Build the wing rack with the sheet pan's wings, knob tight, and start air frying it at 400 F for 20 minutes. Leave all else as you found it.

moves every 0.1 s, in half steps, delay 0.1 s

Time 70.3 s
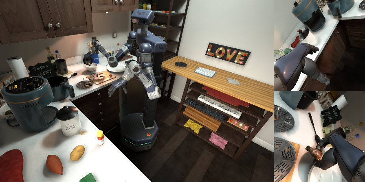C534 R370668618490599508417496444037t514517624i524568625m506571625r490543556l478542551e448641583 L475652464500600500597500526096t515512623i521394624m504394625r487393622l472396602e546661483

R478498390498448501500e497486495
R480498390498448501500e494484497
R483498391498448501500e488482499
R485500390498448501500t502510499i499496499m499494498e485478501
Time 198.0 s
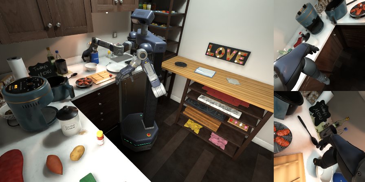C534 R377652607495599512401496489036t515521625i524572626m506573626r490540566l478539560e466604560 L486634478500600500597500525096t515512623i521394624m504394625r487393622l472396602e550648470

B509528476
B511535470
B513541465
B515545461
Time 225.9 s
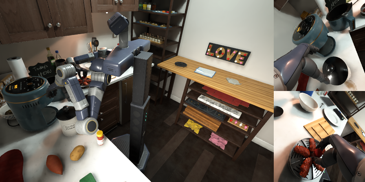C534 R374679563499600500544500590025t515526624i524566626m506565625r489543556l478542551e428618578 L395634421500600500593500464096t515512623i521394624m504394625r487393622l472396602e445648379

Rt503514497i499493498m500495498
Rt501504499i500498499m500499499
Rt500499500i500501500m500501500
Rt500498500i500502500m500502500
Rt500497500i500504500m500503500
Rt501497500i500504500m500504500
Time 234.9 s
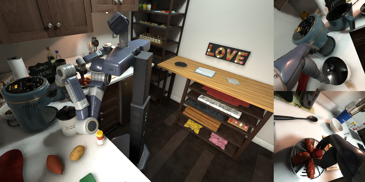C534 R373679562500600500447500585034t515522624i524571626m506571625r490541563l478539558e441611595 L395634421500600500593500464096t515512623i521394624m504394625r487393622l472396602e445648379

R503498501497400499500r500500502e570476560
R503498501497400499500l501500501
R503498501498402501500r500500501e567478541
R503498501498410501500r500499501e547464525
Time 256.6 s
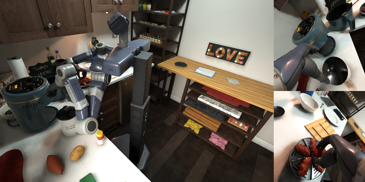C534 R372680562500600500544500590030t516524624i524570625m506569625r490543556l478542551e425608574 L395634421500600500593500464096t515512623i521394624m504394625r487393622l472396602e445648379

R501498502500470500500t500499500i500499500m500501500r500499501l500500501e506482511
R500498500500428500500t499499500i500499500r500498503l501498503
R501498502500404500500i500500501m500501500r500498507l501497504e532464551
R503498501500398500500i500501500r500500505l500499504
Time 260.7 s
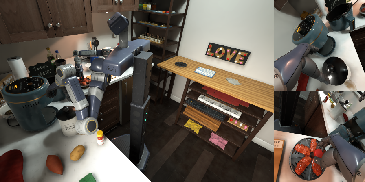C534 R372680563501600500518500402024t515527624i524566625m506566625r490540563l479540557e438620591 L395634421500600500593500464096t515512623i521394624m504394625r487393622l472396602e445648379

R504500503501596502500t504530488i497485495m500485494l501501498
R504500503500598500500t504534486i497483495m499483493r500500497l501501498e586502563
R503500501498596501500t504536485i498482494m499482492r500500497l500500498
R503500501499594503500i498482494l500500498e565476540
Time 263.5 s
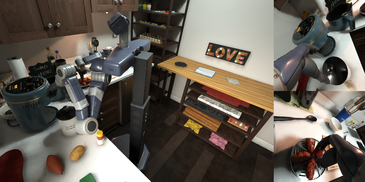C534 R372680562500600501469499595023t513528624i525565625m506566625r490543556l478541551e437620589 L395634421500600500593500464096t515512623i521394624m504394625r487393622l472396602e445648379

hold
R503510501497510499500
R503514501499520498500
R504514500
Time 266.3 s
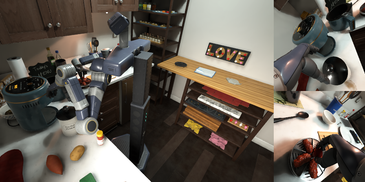C534 R372680562500600501493499600023t513528624i524565625m506566625r490543556l478541551e433622585 L395634421500600500593500464096t515512623i521394624m504394625r487393622l472396602e445648379

R503506501497520499500
R504506500500514500500
Rt513536484
hold
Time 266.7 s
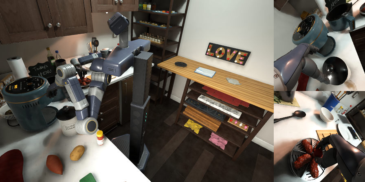C534 R372680562500600501501499600023t513528624i524565625m506566625r490543556l478541551e432621583 L395634421500600500593500464096t515512623i521394624m504394625r487393622l472396602e445648379

hold
R504508500499512498500
R504508500499520498500
R504506500499516498500
hold
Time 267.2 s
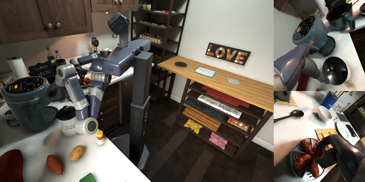C534 R372680562500600501509499600023t513528624i524565625m506566625r490543556l478541551e431622581 L395634421500600500593500464096t515512623i521394624m504394625r487393622l472396602e445648379

hold
R504506500500512500500
R504506500500520500500t514536484
R504506500499516498500
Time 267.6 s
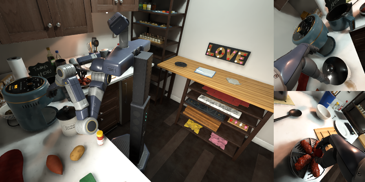C534 R372680562500600501514499599023t513528624i525565625m506566625r490543556l478541551e430623580 L395634421500600500593500464096t515512623i521394624m504394625r487393622l472396602e445648379

hold
hold
R504506500498512501500t515536484
R504506500498520501500
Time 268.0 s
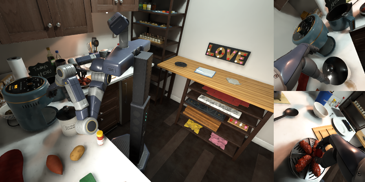C534 R372680562500600501519499598023t513528624i525565625m506566625r490543556l478541551e430623579 L395634421500600500593500464096t515512623i521394624m504394625r487393622l472396602e445648379

R504506500499516498500
hold
hold
Rt516536484i496480493
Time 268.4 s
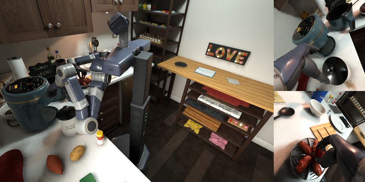C534 R372680562501600501526499596023t513528624i525565625m506566625r490543556l478541551e429623578 L395634421500600500593500464096t515512623i521394624m504394625r487393622l472396602e445648379

R504506500500504500500
R504506500500512500500
R504506500498520501500t517536483
R504506500497516499500
R504508500499508498500
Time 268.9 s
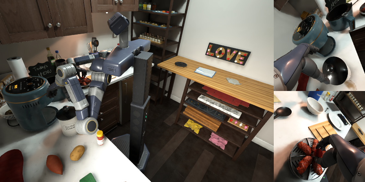C534 R372680562500600500534500594023t513528624i525565625m506566625r490543556l478541551e428624576 L395634421500600500593500464096t515512623i521394624m504394625r487393622l472396602e445648379

hold
hold
R503506501498514501500
R503506501498522501500e493498488
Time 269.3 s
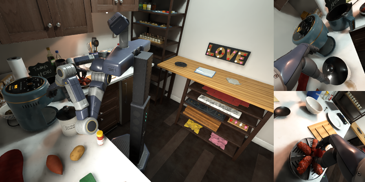C534 R372680562500600501538500593023t514528624i525565625m506566625r490543556l478541551e428624575 L395634421500600500593500464096t515512623i521394624m504394625r487393622l472396602e445648379

R503508501499516498500
R505506497t502531486m500481491
Rt489512496i499493498m500490497
Ri499492498
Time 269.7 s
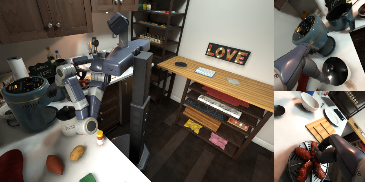C534 R372681563501600500544499590000t530553614i522553621m506551619r490543556l478541551e427624574 L395634421500600500593500464096t515512623i521394624m504394625r487393622l472396602e445648379

Rt490510496i499491497m499494498
Rt490512494i499489495m499492497
Rt491513494i500488495m499492497
Rm500492497
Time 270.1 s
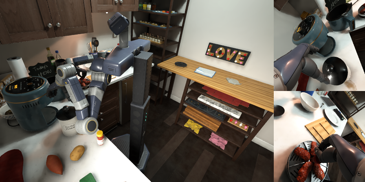C534 R372681563501600500544499590000t530554616i521554622m505547619r490543556l478541551e427624574 L395634421500600500593500464096t515512623i521394624m504394625r487393622l472396602e445648379

Rt490512495i499488496l500501499
Rt489505497i498491498m501498500r499501498l500501498
Rt487498501i499495500m500501502
Rt487491503i501499501m500504503r500501498l500501498
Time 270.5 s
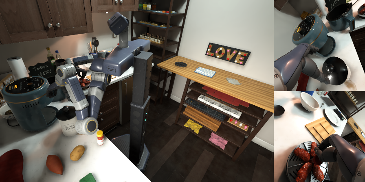C534 R372681562501600500544499590000t529553617i521553624m506547621r490544554l478542550e427624574 L395634421500600500593500464096t515512623i521394624m504394625r487393622l472396602e445648379

R502488499t487486505i501503502m500507504r500501499
R503474501i501504502r500499502l500499502e497478504
R504480503t491494502i501500500m500502501r500498504l501498504
Rt496510496i499491496m500494497r500498505l501498504
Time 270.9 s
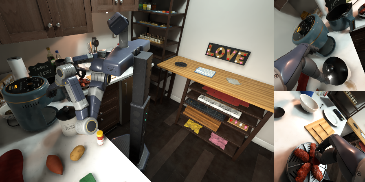C534 R372678563501600500544499590000t520543620i522557626m506553624r490543556l478542551e427621575 L395634421500600500593500464096t515512623i521394624m504394625r487393622l472396602e445648379

Rt500523489i498484493m499487493r500499503
R503498501t502526486i497484492m499487492r500501500l501500500
Rr500501498l500501499
Rt499488506i503498501m502510506r500498508l501498507
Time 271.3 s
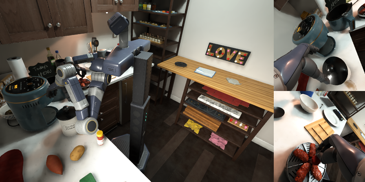C534 R372678562501600500544499590000t517550618i517557625m505544619r490543558l478541552e427621575 L395634421500600500593500464096t515512623i521394624m504394625r487393622l472396602e445648379

R502490504t499490505i507498501
R503472501i506497501e497470504
R503468501t498496502i501495499l500500502e495458503
R504482503m500502500
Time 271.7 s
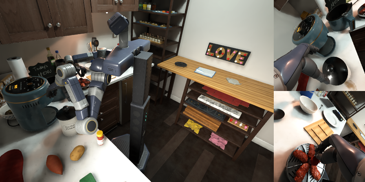C534 R372673562501600500544499590000t516541623i523554627m506554625r490540566l479539560e426616576 L395634421500600500593500464096t515512623i521394624m504394625r487393622l472396602e445648379

hold
Rt499502500i500498500
R503500501t501511495i498492497m499493497r500500498l500500499
R502496499500490500500t501510496i499493497m500494497e502490504
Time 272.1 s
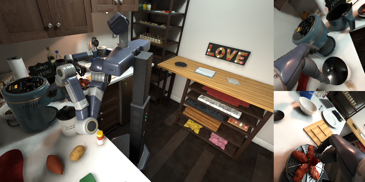C534 R372673563501600500544500590000t515542623i523552626m506554625r490540566l479539560e426615576 L395634421500600500593500464096t515512623i521394624m504394625r487393622l472396602e445648379

R501492497501466502500t500496500i501507501m500505500r500500499e507460517
R503490496501446502500t500480501i502518501m500515501r500500501e513446529
R505494497500438500500t500474502i501521501m500520502l500500501e521462534
R504498498499436498500i500519499m500519501
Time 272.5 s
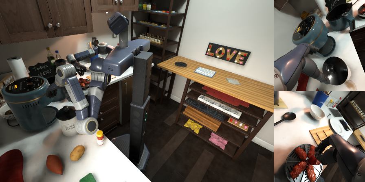C534 R372672562500600501509499600022t515528624i524565627m506565625r490540566l478539559e429606581 L395634421500600500593500464096t515512623i521394624m504394625r487393622l472396602e445648379

R501498497498434501500e527482538
R503500496498434501500i499506499
R504500495500434500500
R502498495500434500500
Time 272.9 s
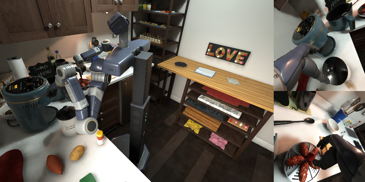C534 R372672560500600501459500591044t515517625i524577625m506576625r490540566l478539560e436603590 L395634421500600500593500464096t515512623i521394624m504394625r487393622l472396602e445648379

R502498495498434501500
R503498496498434501500
R503498496500434500500e545490537
R501500497500434500500
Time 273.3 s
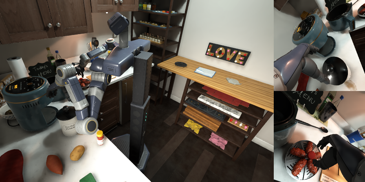C534 R372672559500600501419500559045t515517625i523577625m506576625r490540566l478539560e446602599 L395634421500600500593500464096t515512623i521394624m504394625r487393622l472396602e445648379

R503500496498434501500e546494532
R502498495498434501500
R503498496498434501500
R503500496500434500500e533500519
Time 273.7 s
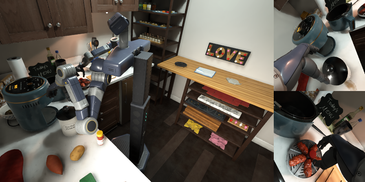C534 R372672558500600500401500512045t515517625i523577625m506576625r490540566l478539560e456601605 L395634421500600500593500464096t515512623i521394624m504394625r487393622l472396602e445648379

R502500495500432500500
R502498495500434500500
R500498496499438503500
R501498497499446503500
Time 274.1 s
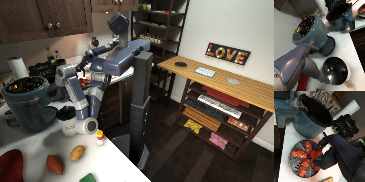C534 R371672557500600500407500463045t515517625i523577625m506576625r490540566l478539560e460605608 L395634421500600500593500464096t515512623i521394624m504394625r487393622l472396602e445648379

R504500498500460500500
R504500498500474500500e494518497
hold
hold
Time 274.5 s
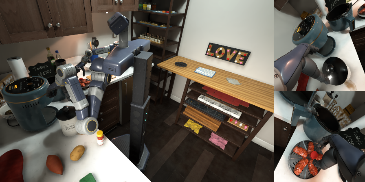C534 R371672557500600500416500445045t515517625i523577625m506576625r490540566l478539560e460609608 L395634421500600500593500464096t515512623i521394624m504394625r487393622l472396602e445648379

hold
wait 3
R504498500
hold
hold
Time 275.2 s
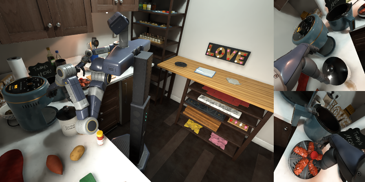C534 R371672556500600500416500445045t515517625i523577625m506576625r490540566l478539560e461609608 L395634421500600500593500464096t515512623i521394624m504394625r487393622l472396602e445648379

hold
R501516502i500499500
R502532504
R503536501
R503532501
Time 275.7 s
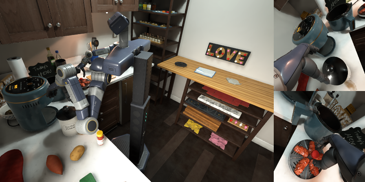C534 R371676557500600500416500445044t515517625i523576625m506576625r490540566l478539560e460613608 L395634421500600500593500464096t515512623i521394624m504394625r487393622l472396602e445648379

R503518501
hold
hold
hold
R503500501
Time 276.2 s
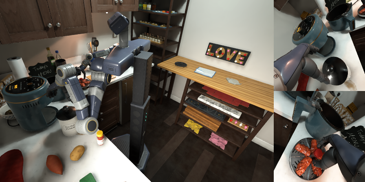C534 R371680557500600500416500445044t515517625i523576625m506576625r490540566l478539560e460614607 L395634421500600500593500464096t515512623i521394624m504394625r487393622l472396602e445648379

Rt500506500i500495500m500495500
hold
Ri500495500m500495500
R502498499t500505500i500495500m500495500
Rt500505500i500495500m500495500
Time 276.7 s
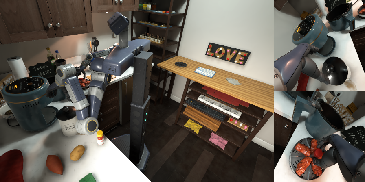C534 R371680557500600500416500445034t515523625i523571625m506571625r490540566l478539560e460614607 L395634421500600500593500464096t515512623i521394624m504394625r487393622l472396602e445648379

Ri500495500m500495500
Rt500505500i500499500m500495500
Rt500508498i500496499m500497499
Rt502522493i499489497m500491496r500501498l501501498
Rt503534486i498483494m499485493r500500497
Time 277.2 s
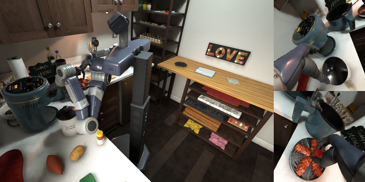C534 R371680557500600500416500445025t515527625i524567625m506567625r490540566l478539559e460614607 L395634421500600500593500464096t515512623i521394624m504394625r487393622l472396602e445648379

Rt504536484i497481494m499482492l501501497
Rt504536484i497480493m499481492r500500497
Rr500500497l500500498
Rr500500497l500500498
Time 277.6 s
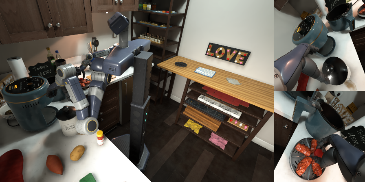C534 R372680557500600500416500445023t515529624i524566625m505566625r490540562l479540556e460614607 L395634421500600500593500464096t515512623i521394624m504394625r487393622l472396602e445648379

Rr500500497l500500498
hold
Rr500501497l500501498
R503500501500506500500
R501504502502520499500e496478500
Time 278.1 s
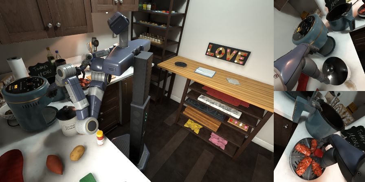C534 R372680557500600500415500447023t515529624i524566625m505566625r490541558l478541553e461614608 L395634421500600500593500464096t515512623i521394624m504394625r487393622l472396602e445648379

R501504502502522499500t504536484r500501498l500501498
R501504502500512500500
hold
Rt507537484i497482494r499502499
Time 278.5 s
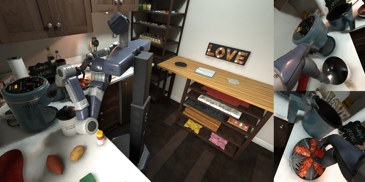C534 R372680556500600500411500455023t513528624i524565625m505567625r490542556l478542551e460611608 L395634421500600500593500464096t515512623i521394624m504394625r487393622l472396602e445648379

hold
R502506504500506500500
R502508504500514500500
R502508504502516499500t509537484e495482498
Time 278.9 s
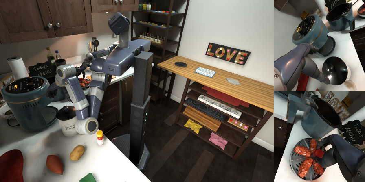C534 R372680556500600499409499459023t512528624i524565625m505567625r490543556l478542551e460610608 L395634421500600500593500464096t515512623i521394624m504394625r487393622l472396602e445648379

hold
R500508504
R500508504500502500500
Rt511537483
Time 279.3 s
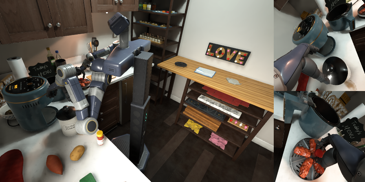C534 R371680556500600500407500463022t511528624i525564625m505567625r490543556l478542551e459608607 L395634421500600500593500464096t515512623i521394624m504394625r487393622l472396602e444648379

hold
R502508504502506499500
R502508504502516499500
R502508504500518500500t512537483i496482493
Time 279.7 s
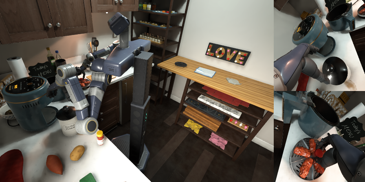C534 R371680556499600500405500467022t511528624i525564625m505566625r490543556l478542551e459607607 L395634421500600500593500464096t515512623i521394624m504394625r487393622l472396602e444648379

hold
hold
hold
R502508504501512497500t515537483
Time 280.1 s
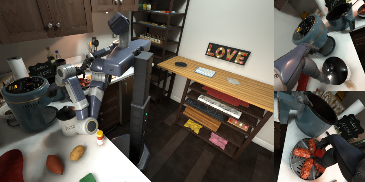C534 R371680556499600500404499471022t511528624i525564625m505566625r490543556l478542551e459607607 L395634421500600500593500464096t515512623i521394624m504394625r487393622l472396602e444648379

R502508504501520497500
R502508504500514500500
hold
Rt517538483i496481493
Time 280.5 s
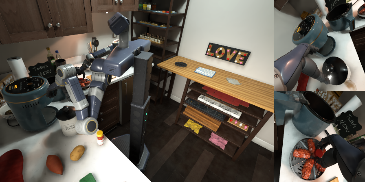C534 R371680556499600500402499478022t510528624i525564625m505566625r490543556l478542551e458607607 L395634421500600500593500464096t515512623i521394624m504394625r487393622l472396602e444648379

hold
R502506504501502497500
R502506504501490497500e496496497
R502504504500478500500t518538482
R504502503500478500500
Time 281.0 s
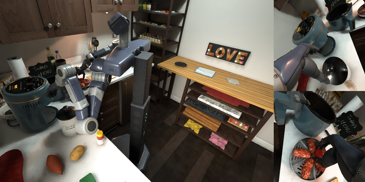C534 R371680557500600500404500472022t512528624i525565625m505566625r490543556l478542551e459606607 L395634421500600500593500464096t515512623i521394624m504394625r487393622l472396602e445648379

R503500501500482500500
R503498501
Ri495479492m500484492
hold
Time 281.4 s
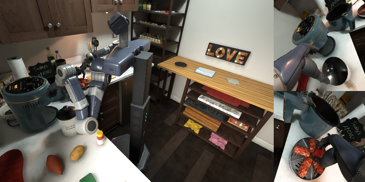C534 R371680557500600500408500461022t517528624i525566626m505564625r490543556l478542551e459608607 L395634421500600500593500464096t515512623i521394624m504394625r487393622l472396602e445648379

Rt509537483i496477491m500485493
R503500501500500500500t504537484m501487494
hold
Rt499530489i498481494m501492496
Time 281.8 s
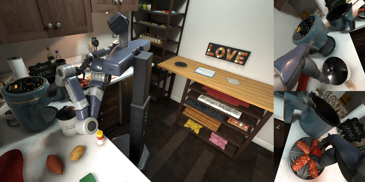C534 R371680557500600500408500461021t526529624i522568626m505561624r490543556l478542551e459608607 L395634421500600500593500464096t515512623i521394624m504394625r487393622l472396602e445648379

Rt499512497i499492498m500497499
Rt500499500i500501500m499500500
Rt500498500i500502500m499502500
Rt500497500i500503500m499503500
